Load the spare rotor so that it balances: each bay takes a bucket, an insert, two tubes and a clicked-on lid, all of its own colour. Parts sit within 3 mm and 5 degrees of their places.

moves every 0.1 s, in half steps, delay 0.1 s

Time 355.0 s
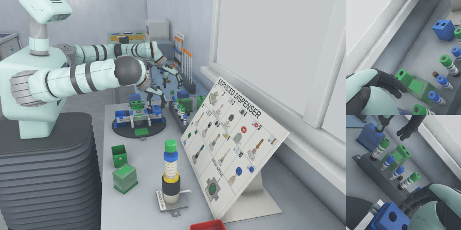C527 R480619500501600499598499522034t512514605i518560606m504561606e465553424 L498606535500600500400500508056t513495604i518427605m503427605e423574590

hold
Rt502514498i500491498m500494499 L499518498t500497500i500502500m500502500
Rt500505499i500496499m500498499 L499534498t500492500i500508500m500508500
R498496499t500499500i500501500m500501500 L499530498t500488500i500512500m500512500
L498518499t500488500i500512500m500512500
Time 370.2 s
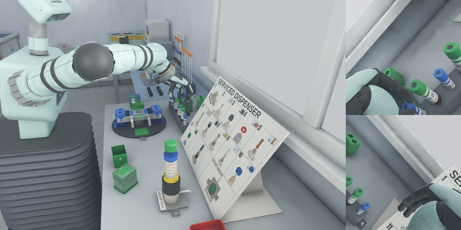C527 R506595464500600500597500524038t513514605i518564605m503565605e452538392 L502617519500600500403500476008t513472604i517451605m503450605e434580573

Rt500507499i500496500m500497500 L498460501t501489496i500508497m500504498
R496492501t500498500i500502500m500501500 L496434499
R499468502m500501500 L479412491500502500500m500505498
R508446506i500503500 L459402480500506500500t501489496
R533444508 L426424462500508500500i499508497
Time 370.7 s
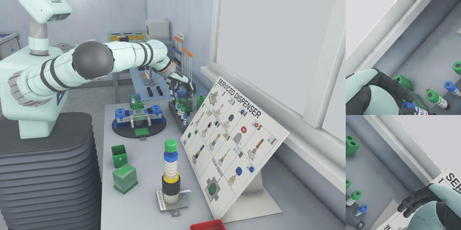C527 R508589465500600500597500524036t513516604i518563605m503564605e451536392 L498600516501600500402500478007t513471604i518452605m503451605e434570574

R554458510 L395454447501510502500
R545478523 L383478442501512502500
R520500536 L380492438501514502500e504468491
R489530546 L378498437501514502500e508466481
R467558548 L376498437499514502500e508452467
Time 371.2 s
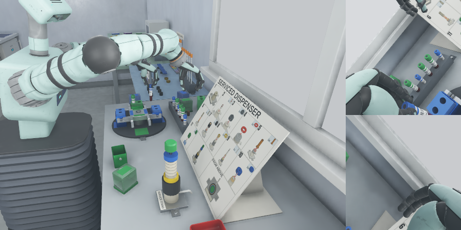C527 R515587472499600500597501523037t513515604i518564605m503564605e456537402 L468594501501600500401501490007t513471604i518452605m503451605e434558572

R472584534 L378498437499512502500e511448454
R487602520 L385504441501510502500e513452441
R496590509 L414514456501508504500
R499564502 L445524473
R498532501 L472516487
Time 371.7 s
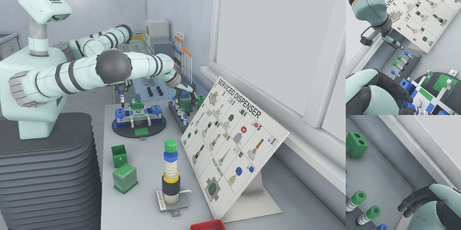C527 R512610478500600500597500524037t513515604i518564605m503564605e461547406 L443597488500600500400500498007t513471604i518452605m503451605e437546559

hold
hold
hold
Lt500489496m501505498
hold
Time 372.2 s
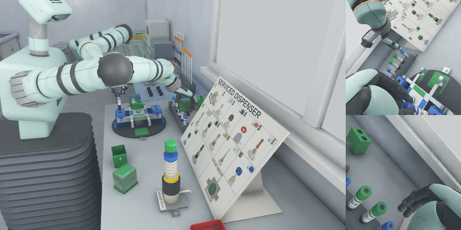C527 R512611478500600500597500523037t513515604i518564605m503564605e461547405 L442598487500600500400500498007t513471604i518452605m503451605e437546558

hold
hold
hold
L498500499501500496500
L497502497502500493500
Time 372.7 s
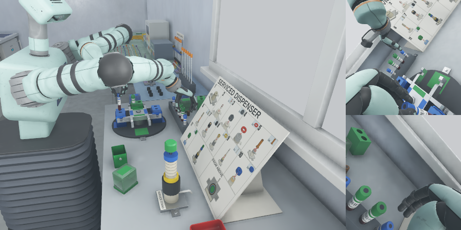C527 R512611478500600500597500524037t513515604i518564605m503564605e461547405 L442598487501600500400501498007t513471604i518452605m503450605e437546558

L497508497
L496514499
R498496501 L496524501
L498534501e511542501
L498540501
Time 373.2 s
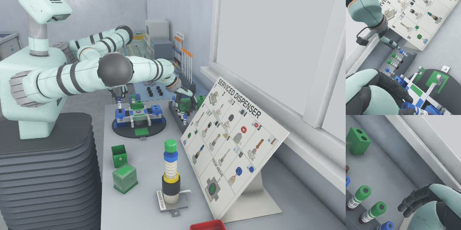C527 R512611478500600500597500524037t513515604i518564605m503564605e461547405 L442604487502600501400502498007t513471604i518452605m503450605e439550556

L496540501
L496532501
L496520501
L498508501
L498500501
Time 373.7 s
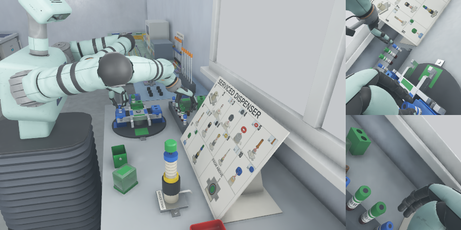C527 R512611478500600500597500524037t513515604i518564605m503564605e461547405 L442612487503600501400503498007t513471603i518452605m503450605e440556555

hold
hold
R498516501t500503500i500497500m500497500 Lt501492498i499506498m500504499
R498534499t500508500i500492500m500492500 L498498501t500497499i500502499m500501499
R498532499t500512500i500488500m500488500 L498496501t500501500i500499500m500499500
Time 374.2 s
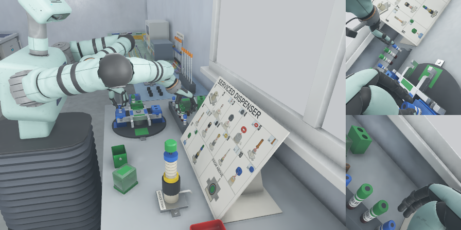C527 R512615478500600500597500523031t513517604i518561605m503561605e461549406 L442612487503600501400503498007t512471604i518452605m503450605e440556555

R498518501t500511500i500488500m500488500 Lt500501500m500498500
R496506501t500506500i500494500m500495500 L496492501t500502500i500498500m500498500
R496500501t500504499i500497499m500499499 L497486503t500502500i500498500m500498500
Rt501508497i500495498m500498499 L503466505t500506500i500492500m500494500
Ri500494498 L516450512t500512500i500487500m500489500e489482528
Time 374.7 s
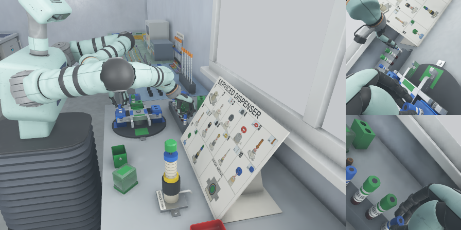C527 R512618478500600500597500523011t513528604i518551605m503552605e462551406 L442608487502600501400502498015t512475604i518448605m503447605e439553556

Rt501505499i500496499 L546454531500496500500m500489500e486508555
R498496501i499495499 L574470555500492500500e481538575
R499492502t501505499 L593486569498490501500i500497500
R499482502t501506498i499494498 L600494573498490501500
R496460501t501508498i500493498m500498500 L600498573500488500500
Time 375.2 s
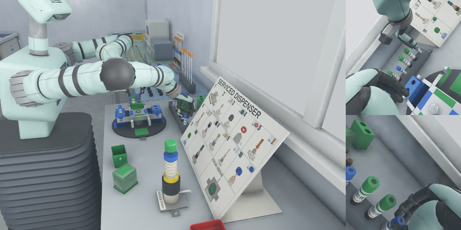C527 R512617478500600500597500524009t512529604i518551605m503550604e461550406 L463601501501600500400501491036t512485604i518437605m503436605e434561574

R496436499 L601498571500486500500e482546536
R494406500500502500500m500497499 L601498569500488500500e488544524
R486384502500504500500t502509498i499492498 L599502571499488498500e491538515
R463390508500506500500t502510497i499492497 L596512568499490498500
R438412514500506500500t502511497i499491497m501497499 L587526562499492498500
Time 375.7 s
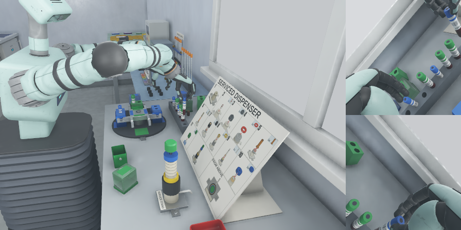C527 R508592478500600500598500521008t512529604i518550605m503549605e457537404 L491603521499600500402499480037t512486604i518436605m503436605e431570580

R408450520500508500500t502512496 L559538542501494498500
R384482524498510501500 L528542520501496498500
R375494527498510501500 L509528504
R371498530501510502500
R369500530501510502500
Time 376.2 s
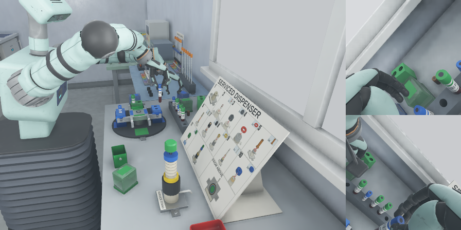C527 R479586485501600501599499512008t512529604i518550605m504549605e452526409 L500611527499600500403499477037t512486604i518436605m503436605e430577580

R369500528499510502500
R369500528499510502500
R373504529500510500500e492480579
R391520525500508500500
R416536518499506502500
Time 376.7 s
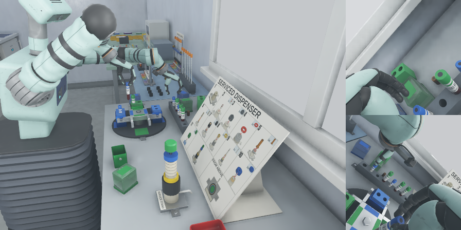C527 R446588493501600500600499504008t512529604i518550605m504549605e449519428 L500611527500600500403500477037t512486604i518436605m503436605e430577580

R453548510t503512496m500496498
R484550502501502502500t503510497i499492497
R497530497t503508498i499493498m500497499
R497508497
Rm500498499
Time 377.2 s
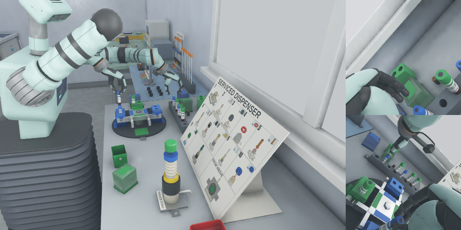C527 R440598494500600500600500501008t513529604i518550606m504549605e451523437 L500611527500600500403500477037t512486604i518436605m503436605e430577580

Rt501508497
hold
R498500499504500499500
R498502499508500498500
R498508499
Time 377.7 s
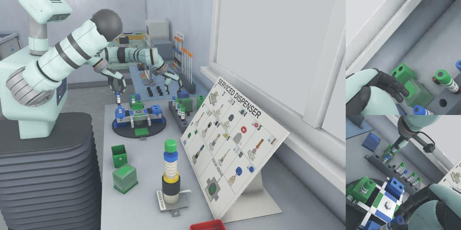C527 R440598495501600503600499501008t513528604i518550606m504549604e451523436 L500611527500600500403500477037t512486604i518436605m503436605e430577580

R498514499
R498524499502500499500
R498534499
R498540499
R499540498
